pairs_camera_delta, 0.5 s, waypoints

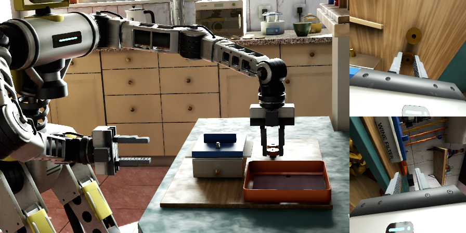R -72 81 1387, 98 -1 -19, -5 -97 -22, 40. L 255 89 1511, 6 97 23, 98 -1 -18, 30. Base. Camera 469, -6 -97 -22

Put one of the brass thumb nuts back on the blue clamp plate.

R: position x=+0 y=+0 z=+0 rotation rx=+0.1 ry=-0.3 rz=-0.3 | L: position x=-5 y=-78 z=-18 rotation rx=-2.2 ry=-32.8 rz=-8.0 grip=-10 | base forward=+0 left=+0 turn_left=+0.0
